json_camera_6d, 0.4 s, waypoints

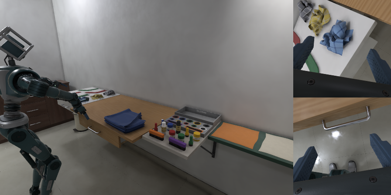R -510 148 1259, 15 72 67, 74 37 -56, 91. L -914 -80 1707, 67 41 61, -18 90 -41, 92. Base. Camera 1403, -1 -96 -29
{"right": {"position": [-0.510, 0.148, 1.259], "rotation": [0.658, -0.584, 0.475, 0.737, 0.371, -0.565], "gripper": 0.091}, "left": {"position": [-0.914, -0.080, 1.707], "rotation": [0.716, -0.163, -0.679, -0.182, 0.895, -0.407], "gripper": 0.092}, "base": [0.000, 0.000, 0.000]}

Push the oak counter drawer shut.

{"right": {"position": [-0.518, 0.104, 1.230], "rotation": [0.655, -0.554, 0.514, 0.744, 0.356, -0.566], "gripper": 0.103}, "left": {"position": [-0.914, -0.080, 1.707], "rotation": [0.716, -0.163, -0.678, -0.182, 0.895, -0.407], "gripper": 0.103}, "base": [0.000, 0.000, 0.000]}
